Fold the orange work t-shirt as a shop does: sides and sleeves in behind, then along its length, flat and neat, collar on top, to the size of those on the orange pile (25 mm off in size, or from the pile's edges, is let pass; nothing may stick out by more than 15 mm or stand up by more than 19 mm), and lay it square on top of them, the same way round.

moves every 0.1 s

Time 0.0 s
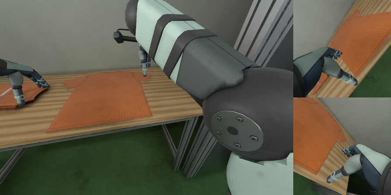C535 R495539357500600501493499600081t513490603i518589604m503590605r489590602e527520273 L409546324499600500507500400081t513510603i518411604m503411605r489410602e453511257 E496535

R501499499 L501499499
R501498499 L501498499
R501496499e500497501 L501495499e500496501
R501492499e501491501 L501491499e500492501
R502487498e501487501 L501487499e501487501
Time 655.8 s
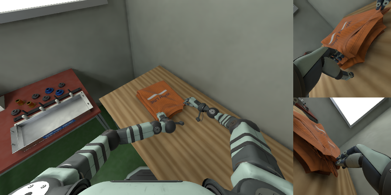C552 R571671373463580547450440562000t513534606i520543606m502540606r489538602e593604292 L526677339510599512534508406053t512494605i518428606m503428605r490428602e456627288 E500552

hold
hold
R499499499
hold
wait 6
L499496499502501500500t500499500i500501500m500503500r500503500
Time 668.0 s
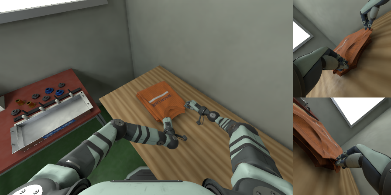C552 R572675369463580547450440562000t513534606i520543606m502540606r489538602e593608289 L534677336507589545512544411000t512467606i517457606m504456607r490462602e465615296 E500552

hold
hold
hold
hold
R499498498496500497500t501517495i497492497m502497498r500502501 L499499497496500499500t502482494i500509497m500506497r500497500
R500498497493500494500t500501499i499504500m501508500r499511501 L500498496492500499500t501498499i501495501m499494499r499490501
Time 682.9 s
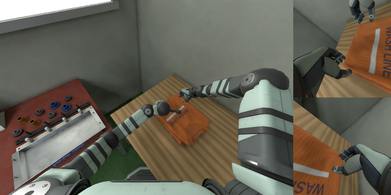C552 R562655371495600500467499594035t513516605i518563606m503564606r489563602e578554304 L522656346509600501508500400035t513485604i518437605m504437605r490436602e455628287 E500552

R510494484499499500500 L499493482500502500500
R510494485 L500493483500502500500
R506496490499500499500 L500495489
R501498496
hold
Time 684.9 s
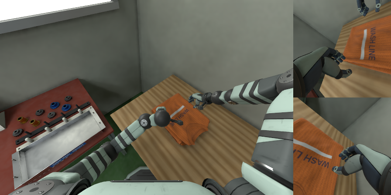C552 R574649355495600498466500594035t513516605i518563606m503564606r489563602e588544295 L522649329509600500498500400035t513485604i518437605m504437605r490436602e455636277 E500552

R510494484 L497493484500502500500e503505492
R506496489 L499495490
L499497496
hold
hold
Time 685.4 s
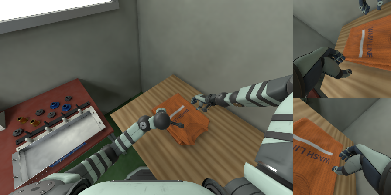C552 R577648352495600498466500594035t513516605i518563606m503564606r489563602e590542292 L521647325509600500497500400035t513485604i518437605m504437605r490436602e456637275 E500552

hold
hold
R505497490 L497496491500502500500
R510496482 L494492485500503500500
R511496479 L492491482501503500500e495506491
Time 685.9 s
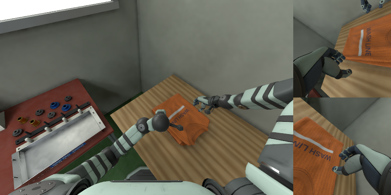C552 R579647348495600498466500594035t513516605i518563606m503564606r489563602e592541289 L520645322508600499494500400035t513485604i518437605m504437605r490436602e456639272 E500552

R512496479 L492491481501504500500e494505492
R511496480 L492491483500504500500e495504492
R511496480 L493491483499503500500e496504493
R512497480 L493491483500503500500
R511497481 L493492484500503500500
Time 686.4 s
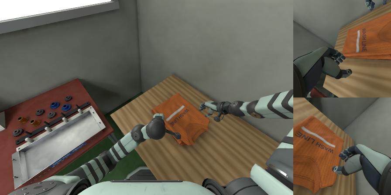C552 R587646337495600498466500594035t513516605i518563606m503564606r489563602e597538283 L517640312509600499487500401035t513485604i518437605m504437605r490436602e453641268 E500552

R506497487 L495495489500502500500
hold
hold
R499500500
L499499499
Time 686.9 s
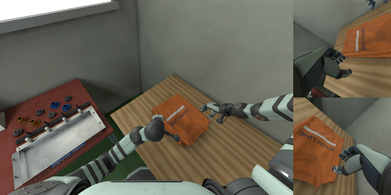C552 R588646335495600498466500594035t513516605i518563606m503564606r489563602e599537281 L516640311508600499486500401035t513485604i518437605m504437605r490436602e453642267 E500552

hold
R502498494
R506497487
R510496482
R511496481
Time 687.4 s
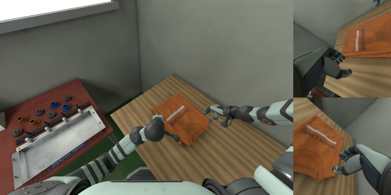C552 R591645331495600498466500594035t513516605i518563606m503564606r489563602e600536278 L516639311508600499486500401035t513485604i518437605m504437605r490436602e453642267 E500552

R511496481
R510496481
R510496481
R510496481
R508497485
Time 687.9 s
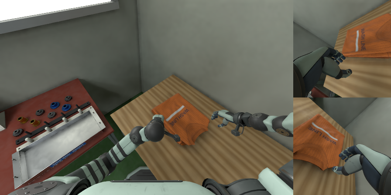C552 R598643320495600499466500594035t513516605i518563606m503564606r489563602e603533271 L516639311509600499486500401035t513485604i518437605m504437605r490436602e453642267 E500552

R503498492
hold
hold
hold
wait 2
R499500499
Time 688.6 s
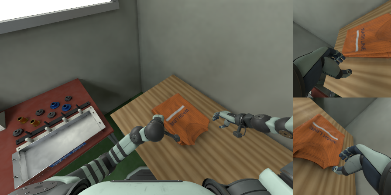C552 R598643319495600498466500594035t513516605i518563606m503564606r489563602e604533270 L516640311508600499486500401035t513485604i518437605m504437605r490436602e453642267 E500552

hold
hold
hold
L502505496502503499500t500497500i500504500m500503500r500504500
L505510492504506498500t500494500i500507500m500506500r500507500
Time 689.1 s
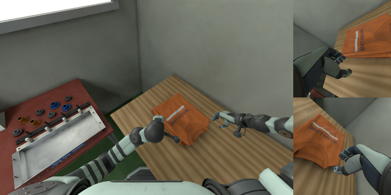C552 R598643319495600498466500594035t513516605i518563606m503564606r489563602e604533270 L516640311509600500484501401034t513484604i518438605m504438605r490437602e452642267 E500552

L508515489505508498500t500490500i500510500m500509500r500510500
L510517487507509497500t500490500i500505500m500510500r500505500
L512520486508511497500t500492500i500505500m500504500r500505500
L513521486508513497500t500498500i500504500m500504500r500505500
L512521487507513496500t500498500
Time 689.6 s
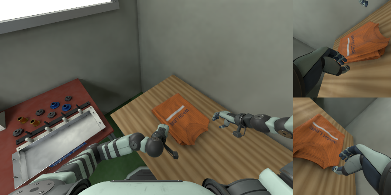C552 R598643319495600498466500594035t513516605i518563606m503564606r489563602e604533270 L524652304515598512464517408012t513473604i518449606m504449605r490448602e439638276 E500552

L512520487507512496500t500498499i499502499
L511519488507511497500t500499500i500501500
R500499499 L509518489506511497500t500499500i500502500
L508517490505511497500t500494499i500504499m500502500
L506519492506511498500t500500501i500499500m499500500
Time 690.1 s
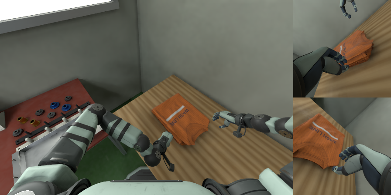C552 R598643319495600498466500594035t513516605i518563606m503564606r489563602e604533270 L530661299524595520448530420005t513469604i518453605m504451605r490450602e445601306 E500552

L504520495506510498500i500498500
L503520498505509498500m500499500
L504519498504508498500t500501500e553476486
L506517498503508498500e537495487
L507516498503508498500e515514492
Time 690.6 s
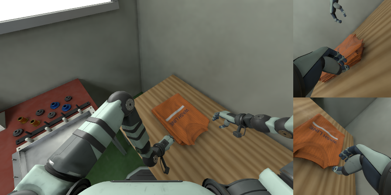C552 R598643319495600498466500594035t513516605i518563606m503564606r489563602e603533270 L533670299531592523438538432009t513471605i518450605m503450605r490450602e475578304 E500552

L507515499503508497500e500527497
L507514500503508497500e496529498
L507512500504507497500e497523497
L507511500503507497500e500519496
L506509500502506497500e498516497
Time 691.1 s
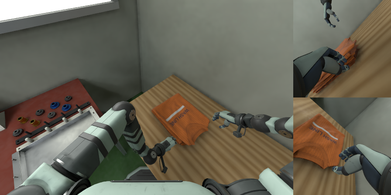C552 R598643319495600498466500594035t513516605i518563606m503564606r489563602e604533270 L538678299538589524431545444009t513472605i518450605m503450605r490450602e476591302 E500552

L504506500502504498500e497512498
L500503500
hold
hold
hold
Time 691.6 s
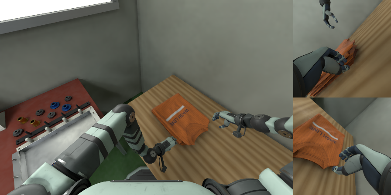C552 R598643319495600498466500594035t513516605i518563606m503564606r489563602e604533270 L539680300541588524429547447009t513472605i518450605m503450605r490450602e475594302 E500552

L503500499498502498500
L506501501496503497500e491505503
L505501503e487506504
L504500503e490505503
L504499503e493504502
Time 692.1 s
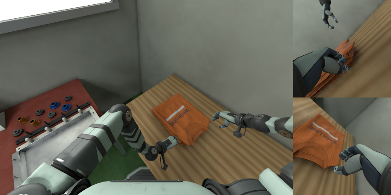C552 R598643319495600498466500594035t513516605i518563606m503564606r489563602e604533270 L542680301543588520429547447009t513472605i518450605m503450605r490450602e472596303 E500552

L505499503e492503502
L505499502e493504501
L503499502e493505501
L503499503e494504501
L503499503e496505500
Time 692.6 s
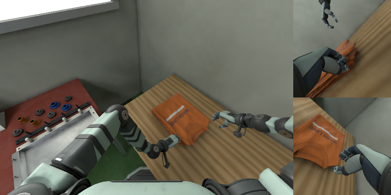C552 R598643319495600498466500594035t513516605i518563606m503564606r489563602e604533270 L545680303543588520429547447009t513472605i518450605m503450605r490450602e468598303 E500552

Le496503500
hold
hold
L497499497
L494498495e494504501
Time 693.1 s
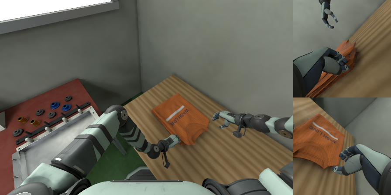C552 R598643319495600498466500594035t513516605i518563606m503564606r489563602e604533270 L545680303543588520429547447009t513472605i518450605m503450605r490450602e467599303 E500552

L492498494e491506501
L490498493e491506501
L490499491e492506500
L490500491e494507499
L493499493e496504499
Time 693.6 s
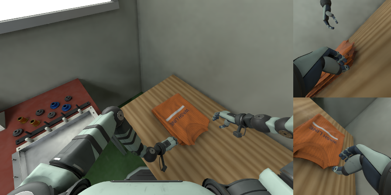C552 R598643319495600498466500594035t513516605i518563606m503564606r489563602e604533270 L540680299543588520429547447009t513472605i518450605m503450605r490450602e463602304 E500552

L497499497
hold
hold
L503500502498500502500
L507500505497500504500
L508501508498500503500
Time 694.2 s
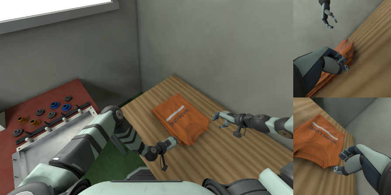C552 R598643319495600498466500594035t513516605i518563606m503564606r489563602e604533270 L541680300541590518428543446009t513472605i518450605m503450605r490450602e462601304 E500552

L508501508
L507501506
L506500503
L505499503
L505499503
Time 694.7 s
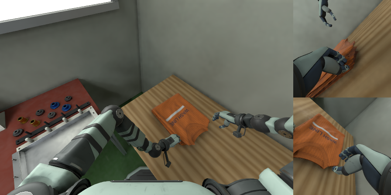C552 R598643319495600498466500594035t513516605i518563606m503564606r489563602e604533270 L545681303540590517427542446009t513472605i518450605m503450605r490450602e463600304 E500552

L505499503
L504500503
L504499503
L504499502
hold
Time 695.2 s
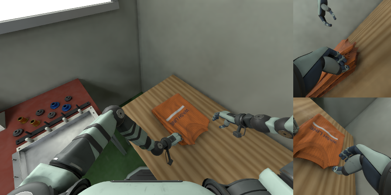C552 R598643319495600498466500594035t513516605i518563606m503564606r489563602e604533270 L548681306540590517428542446009t513472605i518450605m503450605r490450602e464600304 E500552

hold
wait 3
L497500498
L494500496
L491499493
L489498491
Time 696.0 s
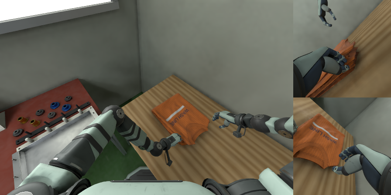C552 R598643319495600498466500594035t513516605i518563606m503564606r489563602e604533270 L546681304540590517427542446009t513472605i518450605m503450605r490450602e463600304 E500552

L487498489
L486497488
L487498489
L489498491
L493499494
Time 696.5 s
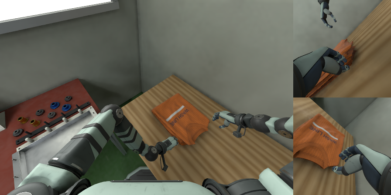C552 R598643319495600498466500594035t513516605i518563606m503564606r489563602e604533270 L540680299540590517427542446009t513472605i518450605m503450605r490450602e462599305 E500552

hold
hold
hold
L495502506503500497500t500504500i500496500m500496500r500496500
L490503514505499495500t500506500i500494500m500494500r500494500
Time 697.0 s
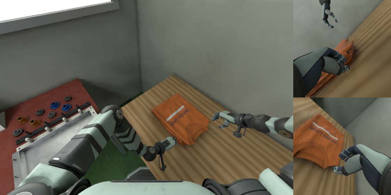C552 R598643319495600498466500594035t513516605i518563606m503564606r489563602e604533270 L539680299541589518428544446011t513472605i518449605m503449605r490449602e462600304 E500552

L488503521504499496500t500505500
L488502525
L489501527
L491501525e488494505
L497501520
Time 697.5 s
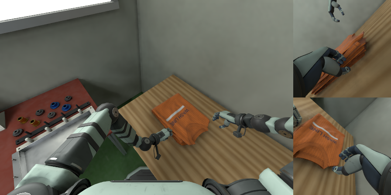C552 R598643319495600498466500594035t513516605i518563606m503564606r489563602e604533270 L534681314544587522430548447020t513477604i518444605m503444605r490444602e457599306 E500552

L503500512
L506499507
L506499505
L506499504
L505500503
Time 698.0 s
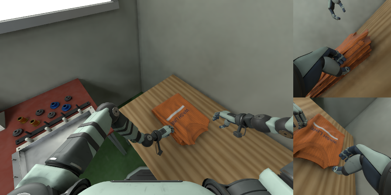C552 R598643319495600498466500594035t513516605i518563606m503564606r489563602e604533270 L537681318544587522430548447020t513477604i518444605m503444605r490444602e458598306 E500552

L504500502
L503499501
L502499500
hold
L496499497
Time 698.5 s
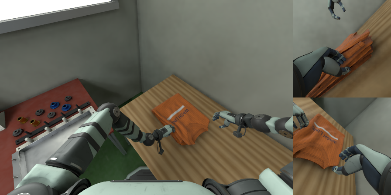C552 R598643319495600498466500594035t513516605i518563606m503564606r489563602e604533270 L538681319544587522430548447020t513477604i518444605m503444605r490444602e459598306 E500552

L492499494
L491499490
L493498487
L500498483
L507499479
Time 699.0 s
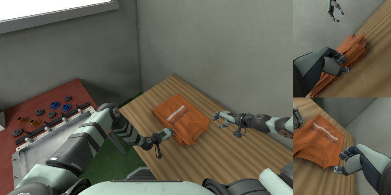C552 R598643319495600498466500594035t513516605i518563606m503564606r489563602e604533270 L537681312544587522430548447020t513477604i518444605m503444605r490444602e459598306 E500552

L512499477
L515499477e510509494
L517499479e506513493
L517500483e503515493
L513500491e503511495
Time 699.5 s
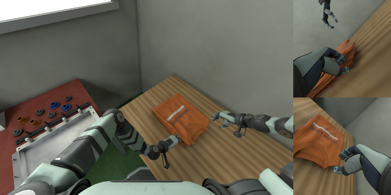C552 R598643319495600498466500594035t513516605i518563606m503564606r489563602e604533270 L546681302544587522430548447020t513477604i518444605m503444605r490444602e463604302 E500552

L510500498e503505497
L508500502
L506500504
L505499503
L504499502
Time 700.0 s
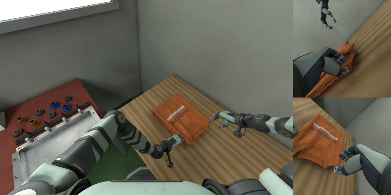C552 R598643319495600498466500594035t513516605i518563606m503564606r489563602e604533270 L549682304544587522430548447020t513477604i518444605m503444605r490444602e464605301 E500552

L503499502
L502499502
hold
hold
L496499497
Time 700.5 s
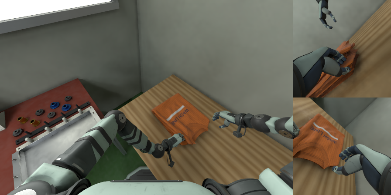C552 R598643319495600498466500594035t513516605i518563606m503564606r489563602e604533270 L551681305544587522430548447021t513477605i518444605m503444605r490444602e465605301 E500552

L493499495
L490499493
L488498491
L485498489
L483498488
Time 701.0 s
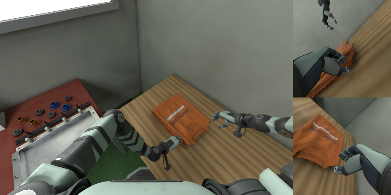C552 R598643319495600498466500594035t513516605i518563606m503564606r489563602e603533270 L545681301544587522430548447021t513477605i518444605m503444605r490444602e463605302 E500552

L483498488
L484498489
L490499493
hold
L499500499
hold
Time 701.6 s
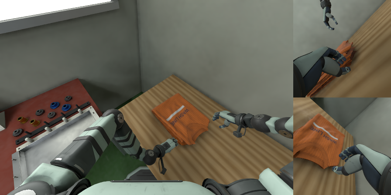C552 R598643319495600498466500594035t513516605i518563606m503564606r489563602e604533270 L540680297544587522430548447021t513477605i518444605m503444605r490444602e462605302 E500552

L499499499t500502500i500498500m500498500r500498500
L500495498500499502500t500505500i500495500m500495500r500494500
L501491497499498505500t500509500i500492500m500492500r500491500
L502487497498497507500i500493500m500493500r500492500
L503485497498495508500i500495500e490490506
